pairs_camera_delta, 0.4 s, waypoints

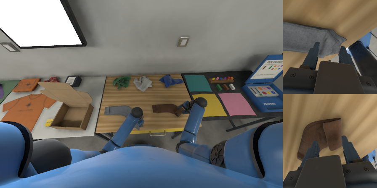R 359 142 836, -18 37 91, 65 74 -18, 57. L -27 247 799, 0 56 83, 63 65 -44, 50. Base. Head 0 56. Camera 1642, 0 -56 -83

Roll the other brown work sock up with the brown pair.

R: position x=+12 y=+19 z=+1 rotation rx=+10.9 ry=-5.9 rz=+7.9 grip=-3 | L: position x=+0 y=+0 z=+0 | base forward=+0 left=+0 turn_left=+0.0
